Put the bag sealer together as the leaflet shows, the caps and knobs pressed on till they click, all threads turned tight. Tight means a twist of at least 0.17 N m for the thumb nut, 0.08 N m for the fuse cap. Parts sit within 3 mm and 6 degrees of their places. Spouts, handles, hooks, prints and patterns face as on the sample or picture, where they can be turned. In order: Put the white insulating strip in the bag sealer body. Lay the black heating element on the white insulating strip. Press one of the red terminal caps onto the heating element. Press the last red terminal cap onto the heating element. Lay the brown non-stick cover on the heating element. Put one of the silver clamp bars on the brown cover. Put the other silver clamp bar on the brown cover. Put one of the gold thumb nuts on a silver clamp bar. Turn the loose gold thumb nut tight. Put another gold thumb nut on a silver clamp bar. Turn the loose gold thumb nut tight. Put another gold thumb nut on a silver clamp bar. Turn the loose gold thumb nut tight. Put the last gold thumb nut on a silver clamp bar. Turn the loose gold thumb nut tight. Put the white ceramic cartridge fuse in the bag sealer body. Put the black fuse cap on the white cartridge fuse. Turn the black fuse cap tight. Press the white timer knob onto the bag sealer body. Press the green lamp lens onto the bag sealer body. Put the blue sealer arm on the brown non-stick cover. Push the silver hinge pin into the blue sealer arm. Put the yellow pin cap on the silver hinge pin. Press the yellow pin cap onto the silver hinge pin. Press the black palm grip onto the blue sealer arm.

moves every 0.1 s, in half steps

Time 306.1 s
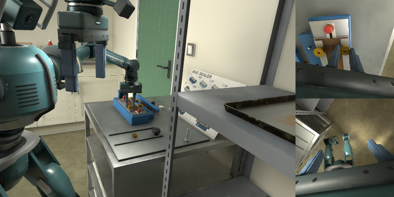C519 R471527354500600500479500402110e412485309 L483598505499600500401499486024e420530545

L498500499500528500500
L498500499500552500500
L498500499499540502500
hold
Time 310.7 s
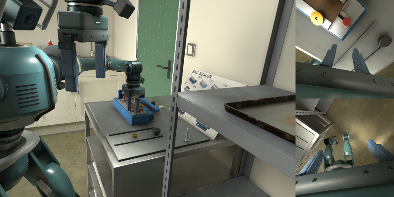C519 R471527354500600500479500402110e412485309 L488597482500600500579500439040e439547541

L513528437501464498500e556552469
L512530434498464499500e554546465
L514530435498464499500
L513532437500464500500
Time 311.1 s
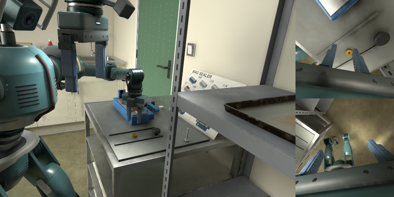C519 R471527354500600500479500402110e412485309 L491603468500600500592500462040e451558533

L512532447500470500500
L508530457498476499500
L504526474498484499500
L502522486500492500500
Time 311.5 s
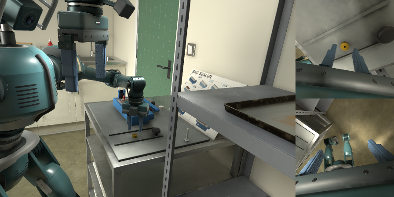C519 R471527354500600500479500402110e412485309 L492609460501600500597499477040e457566526

L501512496
hold
hold
L500500500
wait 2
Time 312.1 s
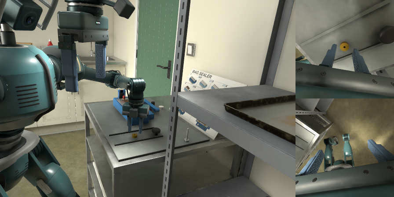C519 R471527354500600500479500402110e412485309 L492610459500600500597500477040e458567526

L500508500
L500514500
L500520500498500499500
L500522500
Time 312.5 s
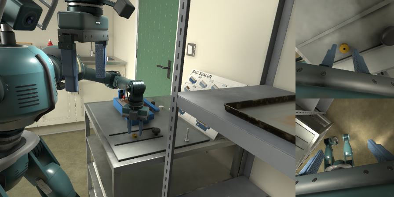C519 R471527354500600500479500402110e412485309 L492614459501600499597499477040e457567526

L500518500
L500512500
L500506500499500502500
hold
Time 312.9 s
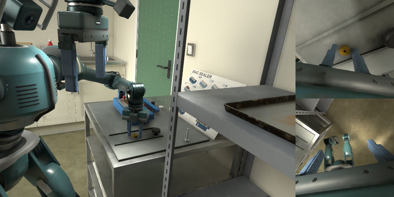C519 R471527354500600500479500402110e412485309 L492616459500600498597499477040e456568526

hold
L500500500500500500460
hold
hold
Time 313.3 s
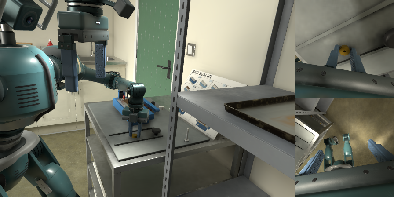C519 R471527354500600500479500402110e412485309 L492616459500600498597499477025e456568526

hold
hold
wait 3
L500486500
L500470500
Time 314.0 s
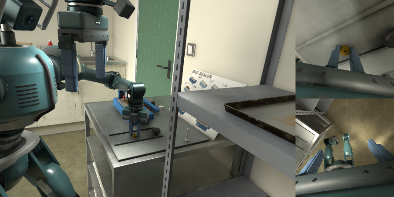C519 R471527354500600500479500402110e412485309 L492615459500600498597499477024e457568526

L502444501
L500426503500498500500
L496426517500492500500
L488440538500484500500
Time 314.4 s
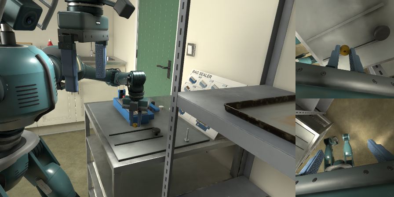C519 R471527354500600500479500402110e412485309 L492601461501600498598499480024e458563527

L483454559500474500500
L475466574502466501500
L473478580502462501500
L475484581500462500500
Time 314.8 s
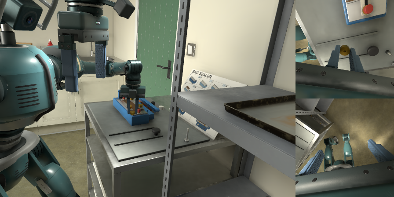C519 R471527354500600500479500402110e412485309 L487593476501600499600499503024e446553537

L475488584500462500500
L473490583500462500500
L473492583500462500500
L473494583502462501500
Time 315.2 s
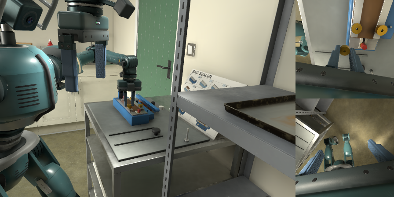C519 R471527354500600500479500402110e412485309 L482591494501600499595499531024e425533544

L475496584502462501500
L475498584500462500500
L475498584500462500500e430452489
L475498584500460500500e440464487
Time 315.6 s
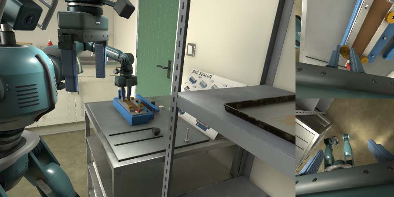C519 R471527354500600500479500402110e412485309 L477591510501600499584500554024e409519543

L475500581500462500500e448470487
L475502581503464500500e456476486
L478504571503468500500
L481506558502474501500
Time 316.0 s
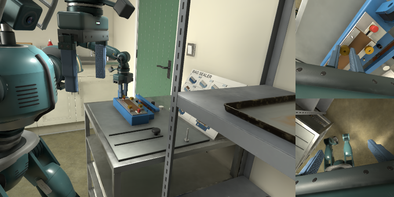C519 R471527354500600500479500402110e412485309 L471591529501600500564499577024e399514540

L488510538500482500500
L493514520500490500500
L498508509
hold
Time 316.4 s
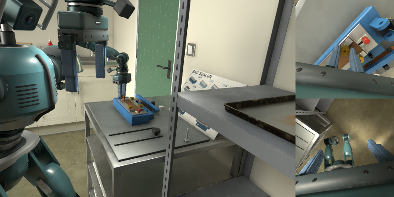C519 R471527354500600500479500402110e412485309 L469593535501600500557499582024e398513539

hold
hold
hold
L500506497501500498500
L500510497
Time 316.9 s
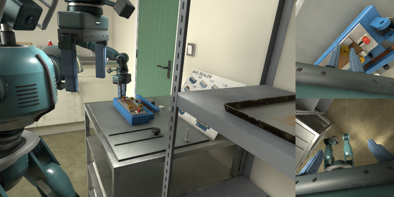C519 R471527354500600500479500402110e412485309 L469594534501600501557499582024e398513539

L498510499
L500508500
L500506500
L500506500
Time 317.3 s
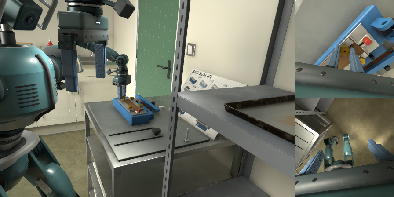C519 R471527354500600500479500402110e412485309 L469596534501600501557498582024e398513539

L500512500
L500516500
hold
hold
hold
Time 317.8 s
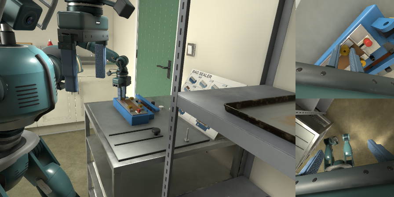C519 R471527354500600500479500402110e412485309 L469597534501600501557499582024e399513540

L498504499500522500500
L498504499500548500500
L498504499500576500500
L498504499502598501500e496514505
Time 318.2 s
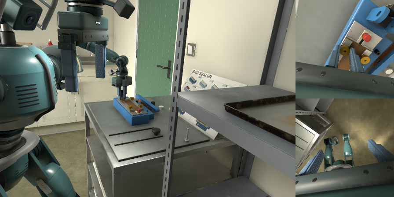C519 R471527354500600500479500402110e412485309 L469597534502600501580498560024e399514540

L498504499502606501500
L500504500502608501500
L500504500502610501500
L500504500502608501500e496514505
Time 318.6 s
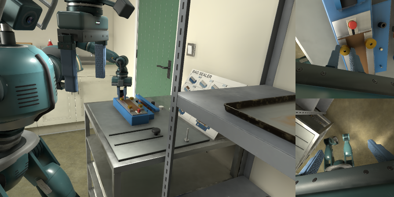C519 R471527354500600500479500402110e412485309 L469597534502600501599498485024e398516540

L500504500502608501500
L501502498502610501500
L501502498502610501500
L501502498502608501500e499516504
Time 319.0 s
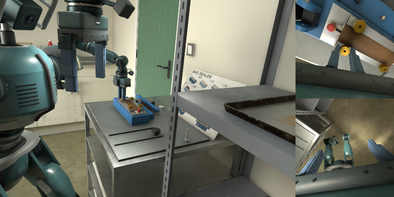C519 R471527354500600500479500402110e412485309 L469597534502600501558499418024e397518541

L501502498502608501500
L501502498502610501500
L501502498503610503500
L501502498503610503500
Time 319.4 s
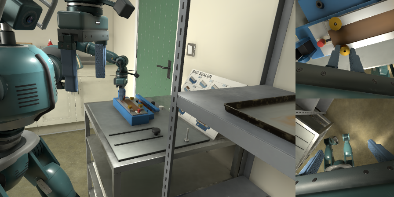C519 R471527354500600500479500402110e412485309 L469598534501600501481501402024e397520541

L501502498502608501500e497512503
L501502498500610500500
L501502498500610500500
L501502498502610501500
